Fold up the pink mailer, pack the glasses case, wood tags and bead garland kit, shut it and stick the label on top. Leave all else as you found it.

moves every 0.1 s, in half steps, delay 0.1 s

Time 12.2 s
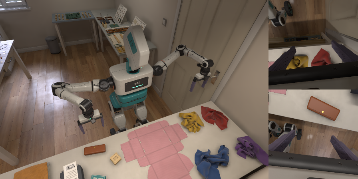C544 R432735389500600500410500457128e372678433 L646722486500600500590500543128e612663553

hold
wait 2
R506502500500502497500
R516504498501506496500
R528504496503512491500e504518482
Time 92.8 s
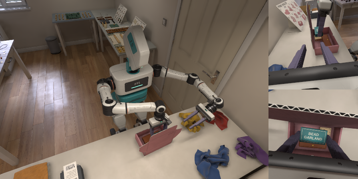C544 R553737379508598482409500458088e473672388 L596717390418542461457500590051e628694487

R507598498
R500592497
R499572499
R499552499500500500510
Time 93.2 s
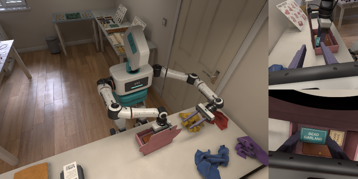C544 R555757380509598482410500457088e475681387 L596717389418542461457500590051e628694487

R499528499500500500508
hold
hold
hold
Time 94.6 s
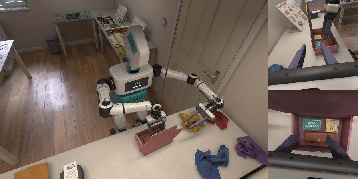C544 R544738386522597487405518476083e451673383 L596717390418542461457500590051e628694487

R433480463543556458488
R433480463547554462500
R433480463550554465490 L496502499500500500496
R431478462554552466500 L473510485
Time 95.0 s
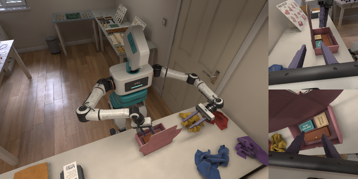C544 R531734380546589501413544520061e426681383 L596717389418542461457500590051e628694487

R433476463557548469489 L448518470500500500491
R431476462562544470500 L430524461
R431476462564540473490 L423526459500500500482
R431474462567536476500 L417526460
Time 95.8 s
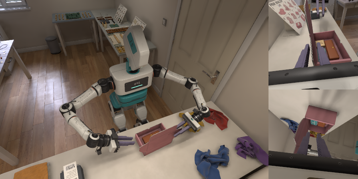C544 R503723360583548527464510593024e397693397 L569726375418542461457500590026e623699477

R536496427510492498500
R542500435500488500500
R556506456499490501500
R578514491499494501500
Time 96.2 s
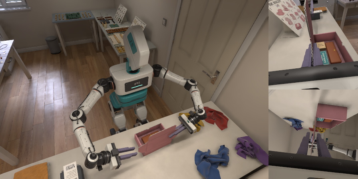C544 R508722343583542537460500591024e418695385 L564727373418542461457500590003e622699474

R571516510
R537510508
hold
hold
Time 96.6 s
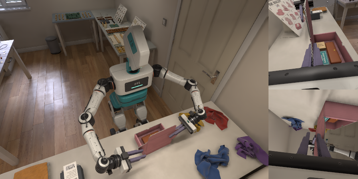C544 R521724342582542539457500590024e429696382 L564727373418542461457500590003e622699474

hold
R492500512500500500520
R485500524500500500540
R491500533
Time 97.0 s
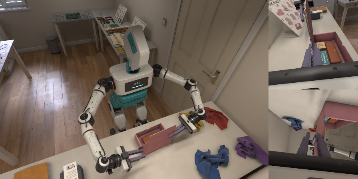C544 R520724343582542539457500590024e427696383 L564727373418542461457500590003e622699474

R504500540
R522500549e471496511
R537500554500498500492e479492508
R548500548
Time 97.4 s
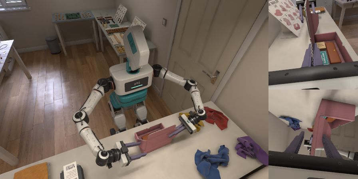C544 R521724353582542538458500591064e418696385 L563727373417542463459500591003e622700473

R549500536501498499477
R549500521501500499500
R544502512500500500466
R536500509
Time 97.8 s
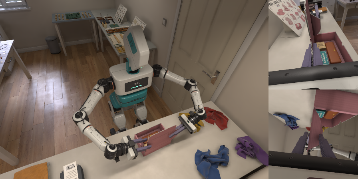C544 R531724360582542539457500590031e421696384 L564727373418542461456500590003e622700474

R526500511500502500479 L500504500500500500527
R516500507
R511500503 L500504500
L514498508
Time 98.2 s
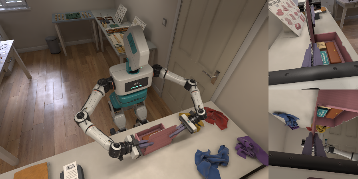C544 R535724361582542539457500590008e423696384 L564727373418542462458500591011e622700474

L539488520
L563482535500500500500e518482534
R501500499500500500500 L575488549e521484545
L557494565e524496562
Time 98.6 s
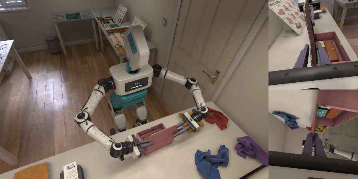C544 R536724361582542539457500590008e423696384 L571725377418542461457500590030e624698479

L520498574e524498573
L479500563e517500560
R498500490 L446500542e509500539
L428500514
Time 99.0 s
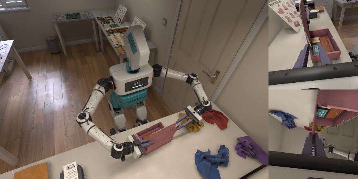C544 R536724362580542542453500588009e425696383 L576724392419542460456500590031e630697495

L425500492
L437500468
L449500455
L469500448
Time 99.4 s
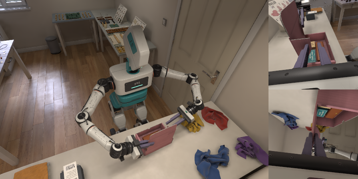C544 R536724361582542539456500590008e424696384 L563724388418542461457499590030e628698488

L486500454
L498500465
L502500477
L503500489
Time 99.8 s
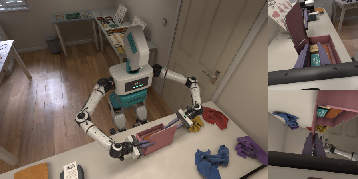C544 R536724360582542538457500591008e423696384 L560724381418542462457499590030e625698481

hold
L499500499
L499500504
L501500531
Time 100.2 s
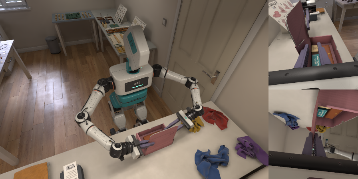C544 R536724360582542538458500591008e423696384 L560724379418542461457499590029e625698480

L508500558
L530500564
L549494553500500500495e517488558
L569468527
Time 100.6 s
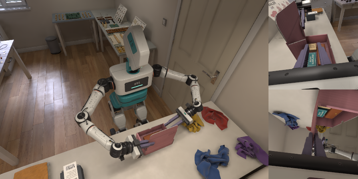C544 R536724361582542538458500591007e423696384 L563724389418542461457500590030e628698490

L581438497501502499490
L573422459504502493500
L551420427505502486496
L509430409508500480500
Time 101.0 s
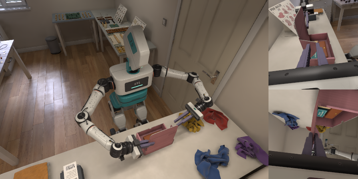C544 R536724361582542538457500590007e423696384 L579713389419544462457500590020e628693489

L468444406511498480500
L424466417511498480500
L394484432508500483500
L368504441504502490500e445470436
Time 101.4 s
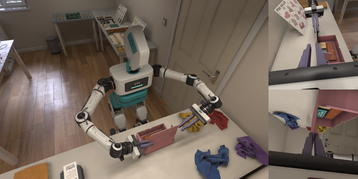C544 R535724360582542538458500591008e423696384 L575700370426557465457499590015e617680467

L361522445503502494519e451488447
L380540469e469506465
R501506493500500500500 L507506490500498500500
hold
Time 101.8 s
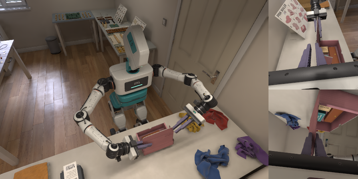C544 R532723359582542538458501591010e421696384 L565695365428560465456500590032e611675460

hold
L500500500499498499480
R500504500 L501500499500498500500
hold
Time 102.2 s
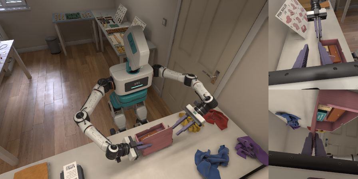C544 R532723357583542537458501591010e421696384 L565695363428560464456501590034e611675460

hold
hold
L523498505499498499520
L543498510
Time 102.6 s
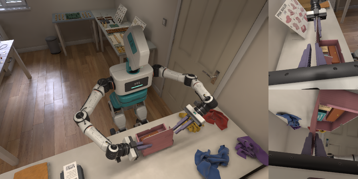C544 R532723357583542537459501591010e421696384 L564695363428560465456500590014e611675460

L557498499
R489508495500500503500 L560496483
R487514496499500507500 L553498473501500496495
R490520499496500513500 L539500474501504496500
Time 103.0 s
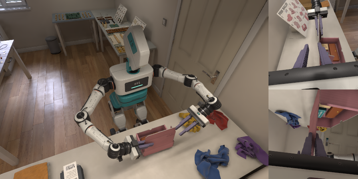C544 R534722358583541537459501591010e422696384 L571696363427559465457500590036e610676458

R496522504493496519500 L519502480501504496500
R503524511492492523500 L495506485500504497500
R510522515492490523500 L481508491498504496500
R515516519493490519500 L466508495499504499500
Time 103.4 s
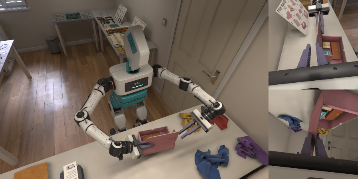C544 R535724357580551532462500593012e424692383 L573699358427562470461499592017e597675448

R516508521 L466508495
L470510491499502501500
hold
hold
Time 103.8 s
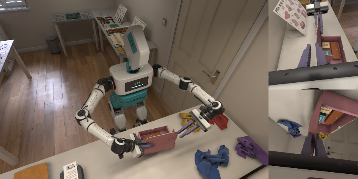C544 R535725357576556532462499592011e425690383 L572699360428562471462500593016e598675449

L487512499497502506500
L502512513496502507500
R519508515 L520508525496500507500
L535502533
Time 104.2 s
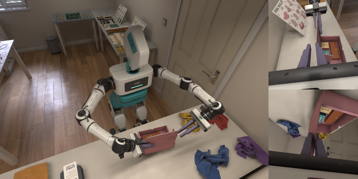C544 R536725358575557533461499592011e426690383 L572700362426560471464499593017e602676451

L549500533
L559498531
L569496527
L571494521
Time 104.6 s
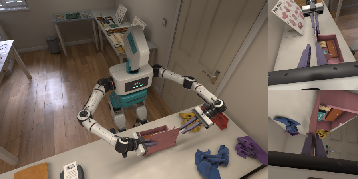C544 R541723361577554535459500591010e428691382 L579701369424558471465499594017e611680458

L557492516
hold
hold
hold
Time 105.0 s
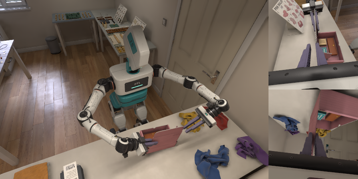C544 R541723361577553535459500591008e428691382 L583702370423558471464500593017e611680458

L523494505496496507500
L516496504492496520500
L516492504488498530500
L516492504487498537500
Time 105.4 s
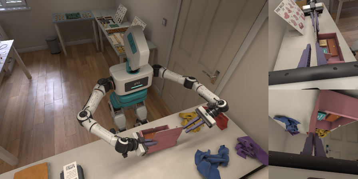C544 R540723361577554535459500591007e428691382 L583702370420552469464500593017e613683460

L517492502484498543500
L517492502481498546500
L517492502483498547500
L517492502483498547500e496550502
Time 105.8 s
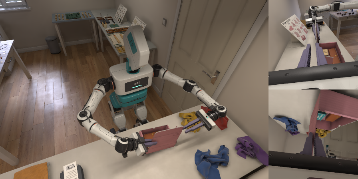C544 R540724361577554535459500591007e428691382 L583702370409521465464500593017e614697462

L517492502483498547500
L514492502481498546500
L514492502483498544500
L514492502485498541500
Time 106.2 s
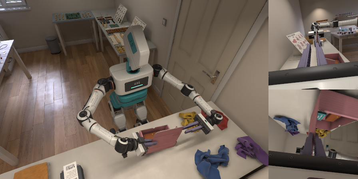C544 R540724361577554535459500591007e428691382 L582702370407493464464500593017e613704462

L514492502489498529500
hold
hold
L520492505501498496500
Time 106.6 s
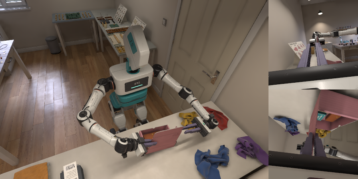C544 R540724360577554535459500591007e428691382 L582701370410476465464499593017e610710460

L524490506507500484500
L527492506509498476500
L524492506512498470500
L524494506513498466500
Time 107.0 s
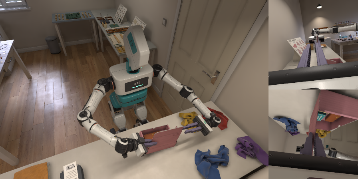C544 R540724361577554535459500591007e428691382 L583701370407487464464499593017e612706461

R496496499499500501500 L503502503515500464500
L500502500513500466500
R500500500 L501502501512500467500
L501502501507500479500
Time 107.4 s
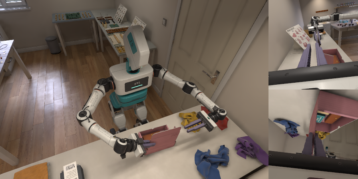C544 R537726360575556534459499591007e427691382 L586700370409518464463499593017e615693462

L501500501503500491500
hold
hold
R500500500500498500500
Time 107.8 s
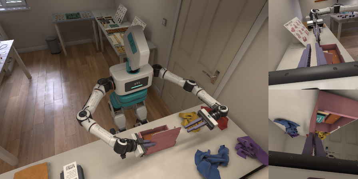C544 R537726360575556534459499591007e427691382 L586701371410525464463500593017e615692462

R499502501500494500500 L499500499501500499500
R497502503501490499500 L496500502509492481500
R496504504500488497500 L487498502515484464500
R494502506500488497500 L464496494515486464500
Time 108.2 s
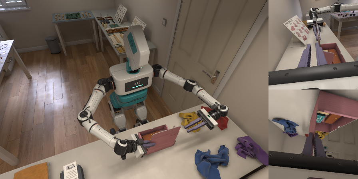C544 R537726360574556538455499589007e429691382 L586701370412531463461499592017e617690464

R494504503500488497500 L440500479513492471500
R496504499501490499500 L431502471511498477500
R499504501500492500500 L439500475508500483500
L464498485504500490500
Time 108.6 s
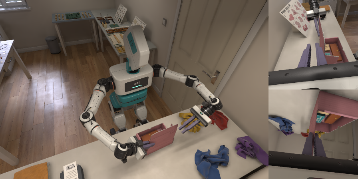C544 R536727360572554544448500585007e432693381 L575700367425554462455500589017e617682465

R499500501500498500500 L489500495
R499500501500498500500
hold
hold
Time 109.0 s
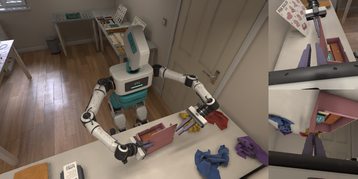C544 R536727361571554546446500584007e433693381 L570701365427558463455500589017e614680463

L477498495501500499500e494488494
L445498489503500494500
L427500483504500493500
L436504483503500494518
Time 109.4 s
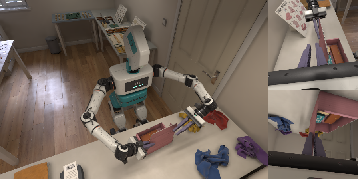C544 R536727361571554546446500584007e433693381 L565700364428559463455500589017e613678461

L459500491
L479496505501500499528
L488498519
L486506526
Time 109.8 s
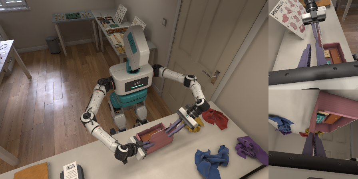C544 R536727361571554546446500584007e433693381 L555700362430562465455500589017e610676459

L485518530
L484530534500502500500
L485542530
L489554523
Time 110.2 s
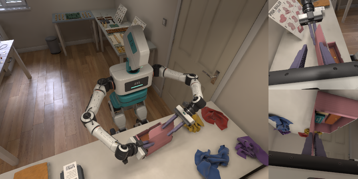C544 R536728361570555546444502583008e433693381 L552702367430561463454501589043e615677464

L496558516
R501496496503504500540 L496548513
R501496496503504500540 L495534511
R499496499503502500540
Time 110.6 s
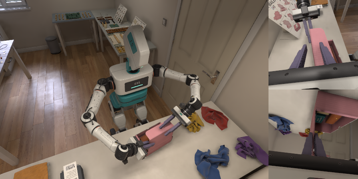C544 R536728361571554546445501584007e433693381 L550709371429561464455500589045e617681467

R500496500501500501540 L503510500
R500502500501500501538
hold
hold
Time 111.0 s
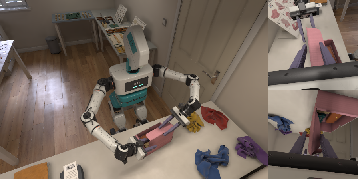C544 R536727361571554546445500584047e434693381 L549711372429561465455500589045e618681467

hold
hold
R490496496504508493500
R474486489512522481500
